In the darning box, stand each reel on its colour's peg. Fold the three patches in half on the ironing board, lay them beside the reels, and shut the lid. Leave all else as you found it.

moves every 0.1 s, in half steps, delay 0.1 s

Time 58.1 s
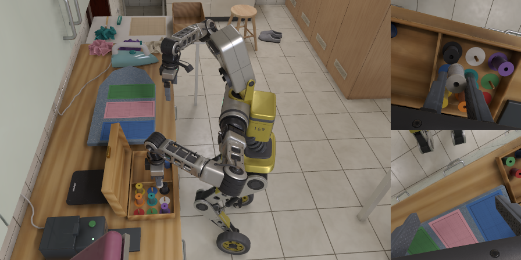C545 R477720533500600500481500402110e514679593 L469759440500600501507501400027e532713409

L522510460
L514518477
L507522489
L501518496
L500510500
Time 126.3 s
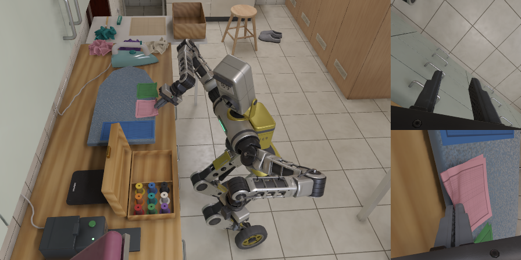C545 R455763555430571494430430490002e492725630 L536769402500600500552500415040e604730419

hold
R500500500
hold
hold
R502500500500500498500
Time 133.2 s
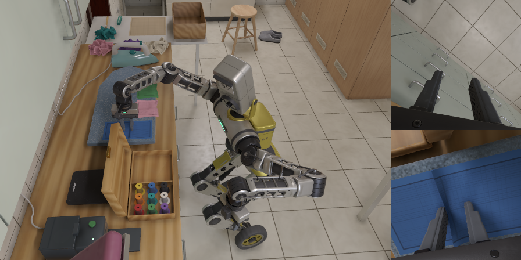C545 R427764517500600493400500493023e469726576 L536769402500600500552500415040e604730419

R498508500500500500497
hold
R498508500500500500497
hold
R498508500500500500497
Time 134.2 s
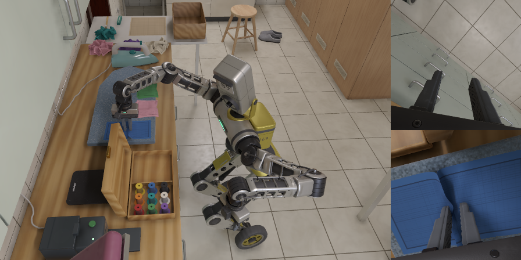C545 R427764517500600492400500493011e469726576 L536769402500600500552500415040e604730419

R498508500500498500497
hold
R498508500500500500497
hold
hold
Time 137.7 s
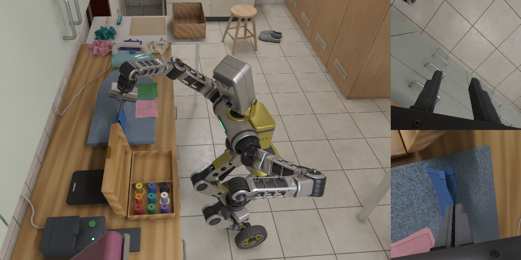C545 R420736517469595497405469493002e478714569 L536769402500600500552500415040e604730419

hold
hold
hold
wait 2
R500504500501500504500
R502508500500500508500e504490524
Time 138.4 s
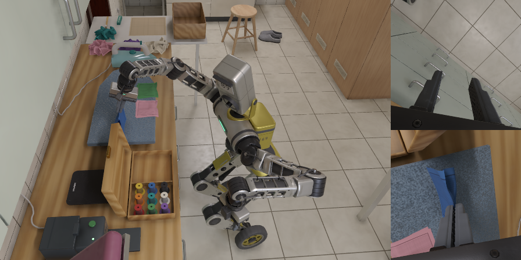C545 R420736517469595497405469493002e478714569 L536769402500600500552500415040e604730419

R505512503499498512500e507486537
R509514504500498516500e505488545
R514512501500498516500e506490543
R520508501499498514500
R524508502499500512500
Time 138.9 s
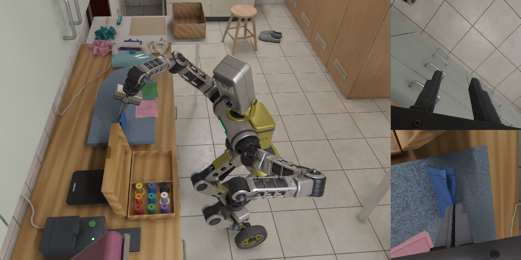C545 R422739517458591497410458492002e480711578 L536769402500600500552500415040e604730419

R524508502500500510500
R525508500500500510500
R525508500499500512500
R524510502499500512500
R522510503500500510500
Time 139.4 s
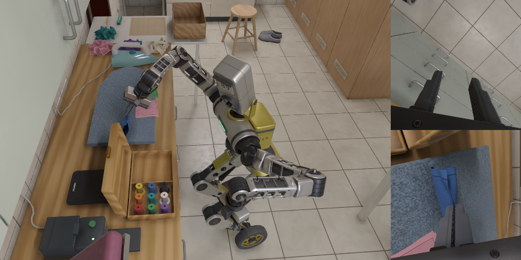C545 R429741518448585496415448492002e482709586 L536769402500600500552500415040e604730419

R520514503500500510500
R520514501499500512500
R522514501499500512500
R522514501500500510500
R520516501500500510500
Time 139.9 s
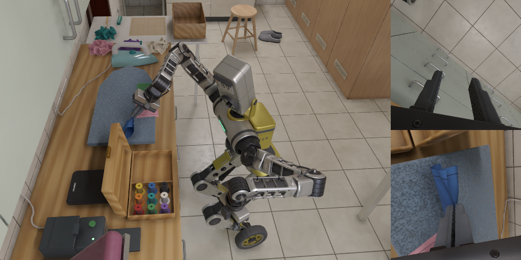C545 R435744518439579495422438492002e485707591 L536769402500600500552500415040e604730419

R520516501500500510500
R520516501500500508500
R520516501
R520518501499500504500e509492504
R522518501
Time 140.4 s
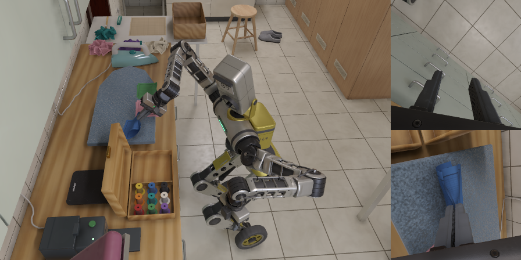C545 R441749519433574495427433493002e486706593 L536769402500600500552500415040e604730419

R522518501500500502500
R520520501500500502500
R520518501501500504500
R520518501
R522518501500500502500
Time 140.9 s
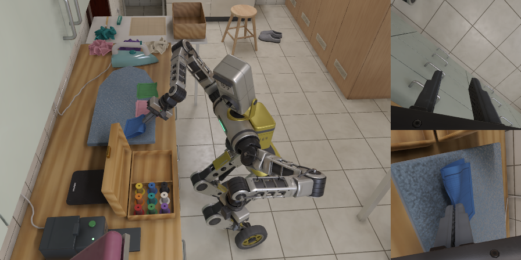C545 R446754519430572495429430493002e488705593 L536769402500600500552500415040e604730419

R522518501
R522516501
R523518500
R522518501
R522518501
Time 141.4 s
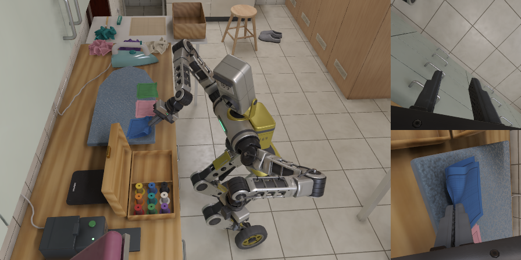C545 R452758519430571494429429493002e488704593 L536769402500600500552500415040e604730419

R520514501
R518512500
R514510501
R508506500
hold
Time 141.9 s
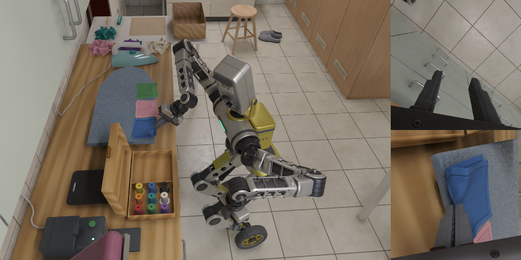C545 R458763520430571494429429493002e489703592 L536769402500600500552500415040e604730419

hold
hold
hold
hold
R500500500500500500538
hold
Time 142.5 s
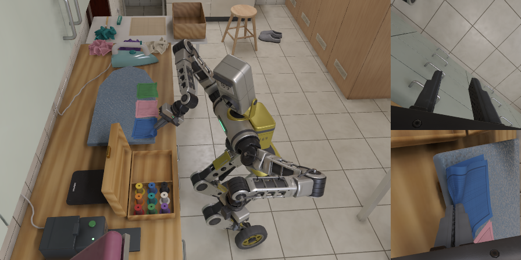C545 R458763520430571494429430493003e489703592 L536769402500600500552500415040e604730419

hold
hold
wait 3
R508500502500500498500
R516500504501500494500
R521498505500500492500
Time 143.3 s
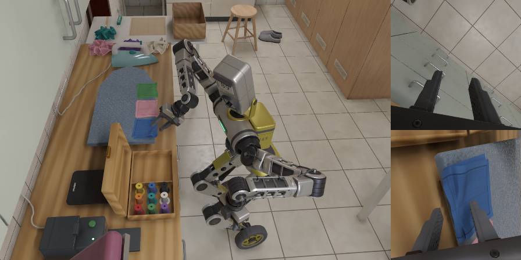C545 R459763520431572495429430493040e489703592 L536769402500600500552500415040e604730419

R526498504500500490500e508496508
R530498505501500488500e508496508
R528498505501500488500e506498508
R521498505500500490500
R514498503500500492500
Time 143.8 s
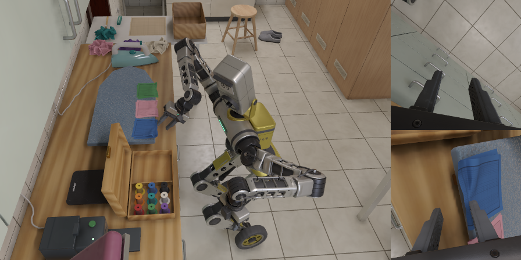C545 R466762522438578495422438492040e491703594 L536769402500600500552500415040e604730419

hold
hold
R500502500
hold
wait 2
R501500511500500498510
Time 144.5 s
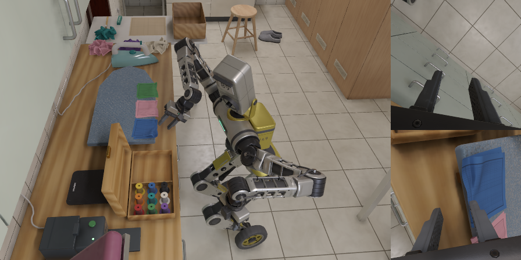C545 R467762522440580495420440492040e491703594 L536769402500600500552500415040e604730419

R502498523
R503498538501500496500
R504498550501500494500
R500500558
R497500561500500498500
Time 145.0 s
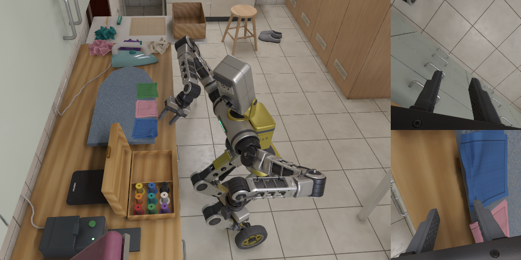C545 R468762531443582495418443492050e491705603 L536769402500600500552500415040e604730419

R495500563500500498500e514524567
R495500563501500496500
R497500563
R497500563500500498500
R497500561500500498500e508552560
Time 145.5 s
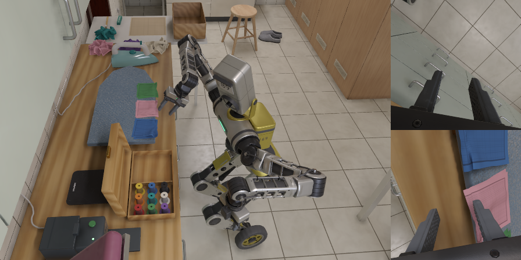C545 R467762548445583495417444491050e494713621 L536769402500600500552500415040e604730419

R495500561e507558555
R495500563503500497500
R495500563
R495500563500500498500
R497500563500500498500
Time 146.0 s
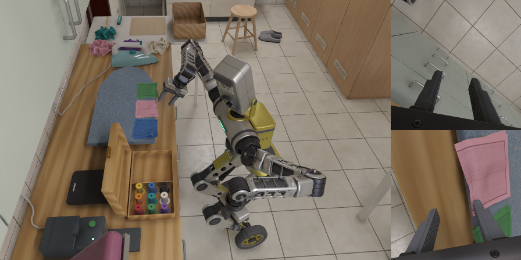C545 R465762565446584495416446490050e497728637 L536769402500600500552500415040e604730419

R497500563
R495500563500500498500
R495500563
R493500560
R489502559503500505500
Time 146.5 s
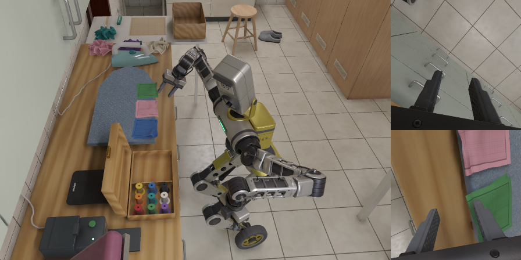C545 R463762582448585495415447490050e505745648 L536769402500600500552500415040e604730419

R482504555504498509500
R472504536502498517500
R463502516499500520500
R462502503499500520500
R465502499499500520500
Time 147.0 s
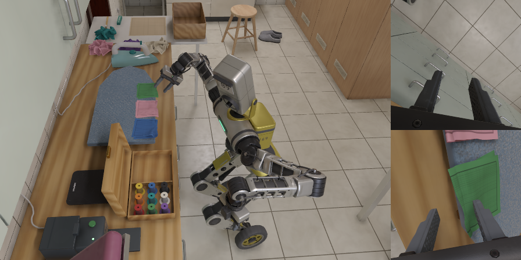C545 R456763592437578495423437489050e511758652 L536769402500600500552500415040e604730419

R476502498500500516500
R484502498500500510500
hold
hold
R500498500
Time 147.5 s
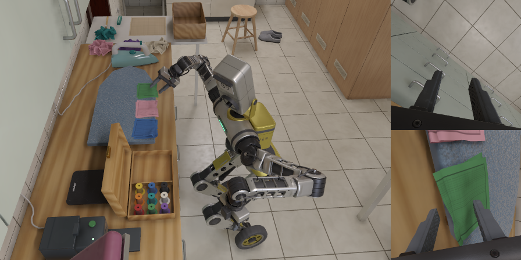C545 R451763592430571494430430489050e513761652 L536769402500600500552500415040e604730419

hold
R500500500500500500494
hold
R500500500500500500494
hold
R500500500500500500494
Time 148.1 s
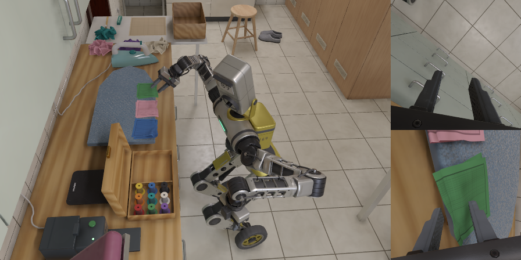C545 R451763592430571494430430489038e513761652 L536769402500600500552500415040e604730419

hold
R500500500500500500494
hold
R500500500500500500494
hold
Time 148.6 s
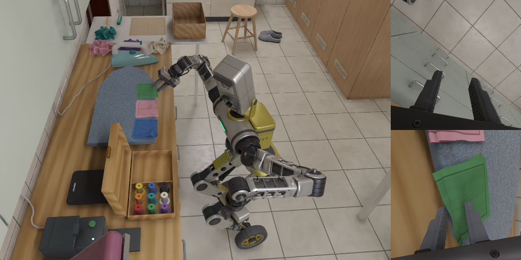C545 R451763592430571494430430489020e513761652 L536769402500600500552500415040e604730419

R500500500500500500494
hold
R500500500500500500495
hold
R500500500500500500497
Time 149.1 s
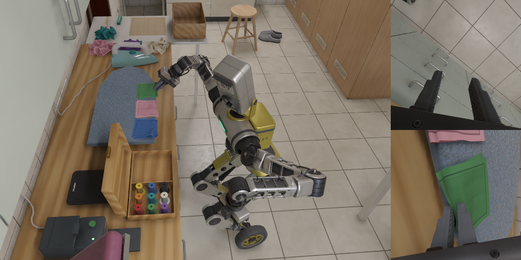C545 R451763592430571494430430489007e513761652 L536769402500600500552500415040e604730419

hold
R500500500500500500497
hold
hold
R500500500500500500504
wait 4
R498490500500500500492
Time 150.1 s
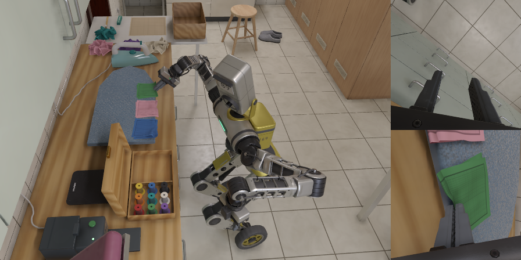C545 R451763592430571494430430489002e513761652 L536769402500600500552500415040e604730419

R498478500
R496468499500500498500
R492462500501500494500
R488456499500500492500
R486452499500500490500
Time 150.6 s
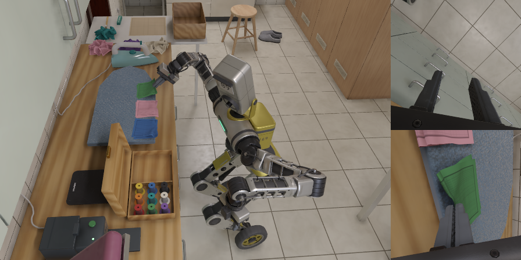C545 R450757592431572495428431489002e510756651 L536769402500600500552500415040e604730419

R484452498501500488500
R482454500501500486500
R480454497501500486500
R483454496501502486500e480446474
R483454494501500486500e484446473
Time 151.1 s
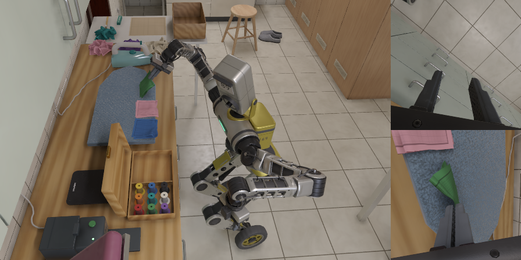C545 R446744591440580495421440489002e503743646 L536769402500600500552500415040e604730419

R484454490501500488500
R488464483500500490500
R493476471500500492500
R498488460
R500496451
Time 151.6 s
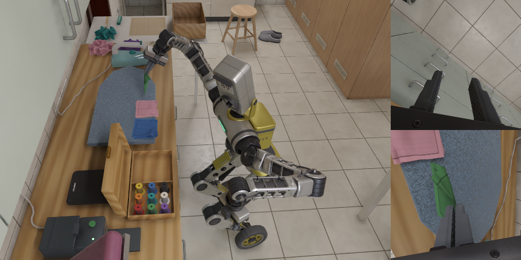C545 R442733587450586496414450488002e498730638 L536769402500600500552500415040e604730419

R503500447
R503500445
R503500445500500502500
R503500445
R503500447e491472471
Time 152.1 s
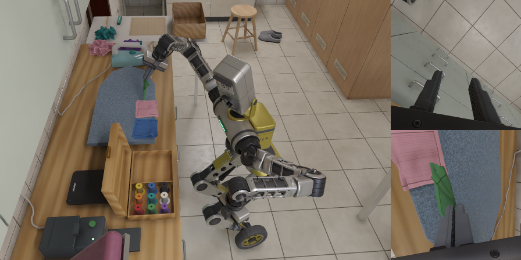C545 R443733573450586496415449488002e494724631 L536769402500600500552500415040e604730419

R503500447
R503500445
R503502445
R503502447
R503500447
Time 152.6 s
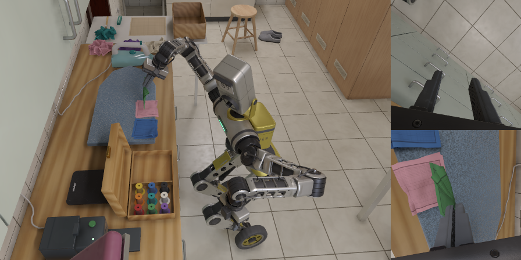C545 R444733558449586496415449488002e491717622 L536769402500600500552500415040e604730419

R503500445
R503500445500500502500
R503500445e496478460
R503500447
R503500447
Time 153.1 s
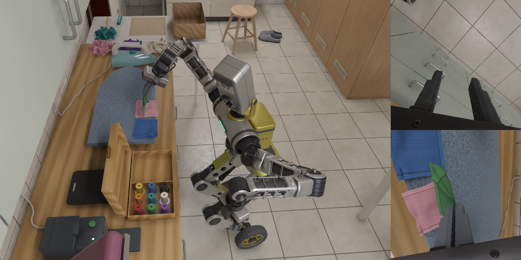C545 R445733543449586496415449488002e488711611 L536769402500600500552500415040e604730419

R503502445
R503500445
R503500447
R503500447500500502500
R503502445
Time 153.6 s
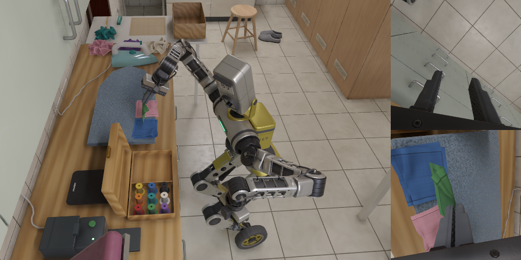C545 R446733528449586496415449489002e486708598 L536769402500600500552500415040e604730419

R505500446
R503500447
R503500447
R503502445e506492450
R503502445
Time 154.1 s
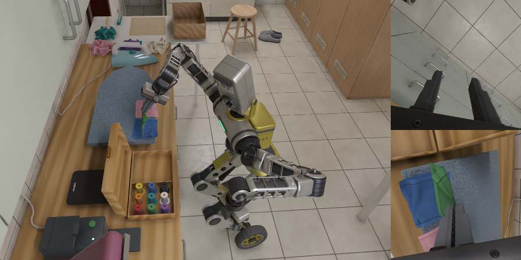C545 R447733514448585496415448489002e485706585 L536769402500600500552500415040e604730419

R503500447500500502500
R503500447
R503500445
R503502445
R503502447500498502500
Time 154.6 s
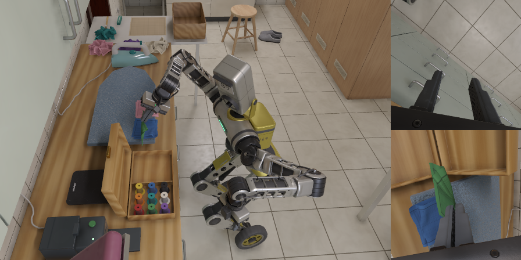C545 R449733499448585496416448489002e487705570 L536769402500600500552500415040e604730419

R503504447
R505504448
R503504447500500502500
R503504447
R503506447
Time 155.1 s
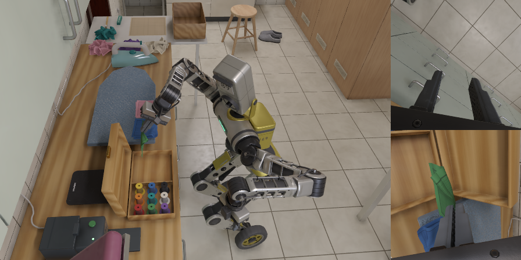C545 R450734484447585496416447488002e490708555 L536769402500600500552500415040e604730419

R502510451
R501520461
R499530473498500500500
R498536485499500498500
R498536493501500496500
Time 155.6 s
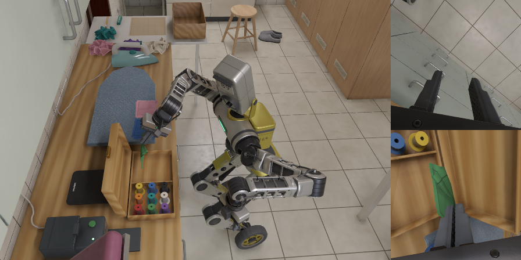C545 R450739473447584496416446489002e493713543 L536769402500600500552500415040e604730419

R497528497501500496500
R498520500
hold
R500502500
hold
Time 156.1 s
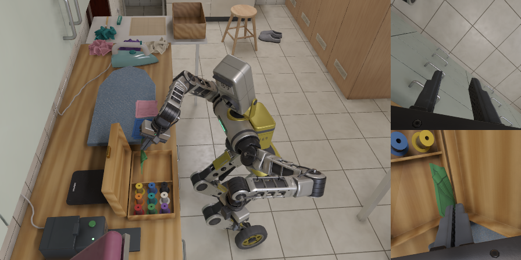C545 R450745472448586496415448488002e491715543 L536769402500600500552500415040e604730419

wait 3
R496504501
R491508502
R487512501
R485514500498502500500
R484516500
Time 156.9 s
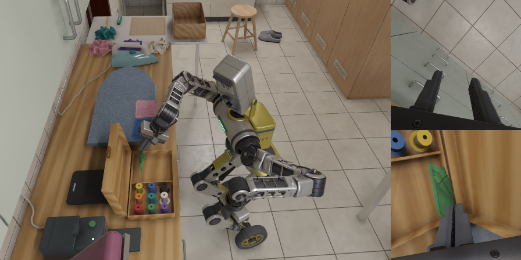C545 R448747472449586496415448488002e490715543 L536769402500600500552500415040e604730419

R483518502
R485520502
R487522501
R490524500500502500500
R494524500
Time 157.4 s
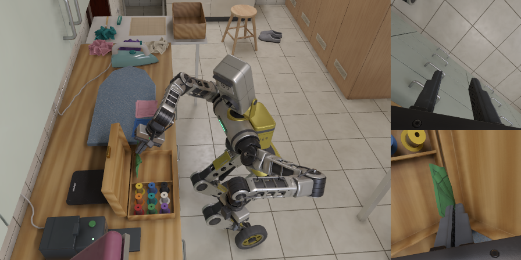C545 R444752472449586496415448489002e487718544 L536769402500600500552500415040e604730419

R500520500
R508516500
R516514502
R522512501500500502500
R524508502
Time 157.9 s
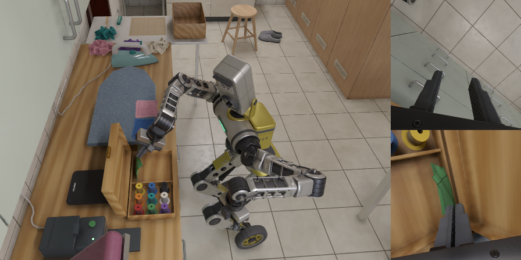C545 R445757472448586496415448490002e486718545 L536769402500600500552500415040e604730419

R522510501
R520512501500500500500
R520514501
R522516501
R520516501500500502500e505490503
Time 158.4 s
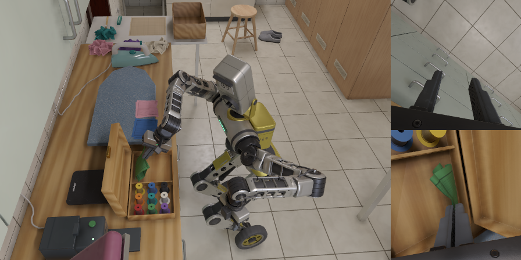C545 R451760473447585496416447490002e486717547 L536769402500600500552500415040e604730419

R520516501
R520518501
R520518501
R520516501
R520516501
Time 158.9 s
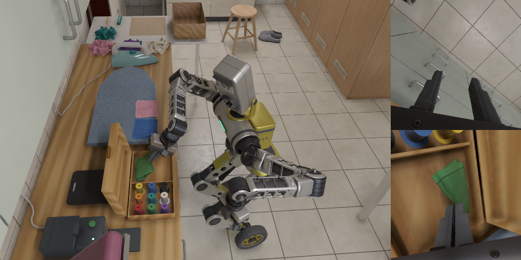C545 R457765473446584496416446491002e487715547 L536769402500600500552500415040e604730419

R518518500
R518518500
R520518501500500498500
R520520501
R520520501500500498500
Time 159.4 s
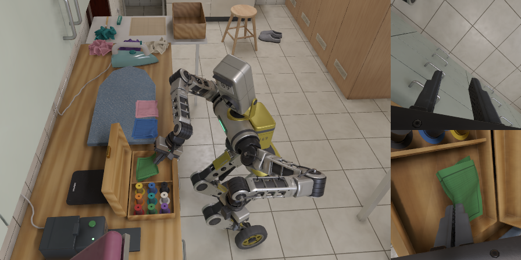C545 R462770473447584496416446490002e487715547 L536769402500600500552500415040e604730419

R518520500500500498500
R518518500501500496500
R516516502
R514514501
R510510500
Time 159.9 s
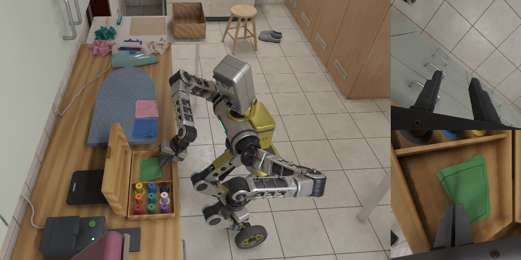C545 R467775474448586496415448490002e487716546 L536769402500600500552500415040e604730419

R506506501
R502504500
hold
hold
hold
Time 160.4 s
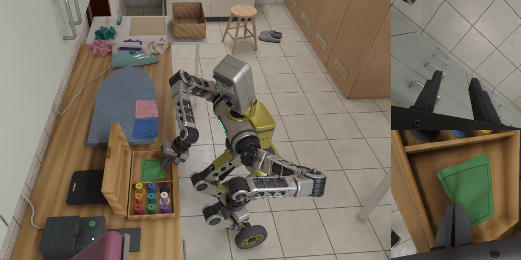C545 R468777474448586496415448490002e487716546 L536769402500600500552500415040e604730419

hold
hold
R498498500500500500518
R496498499
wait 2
R500498502
hold
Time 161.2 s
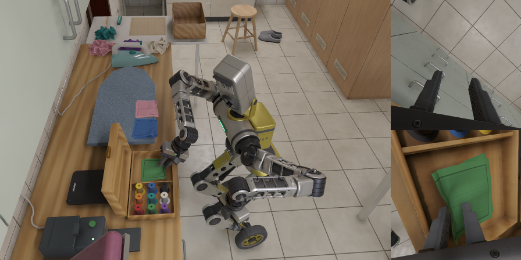C545 R468776474448586496415448490020e487716546 L536769402500600500552500415040e604730419

R500500500
hold
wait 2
R504496501
R506490500
R510486500
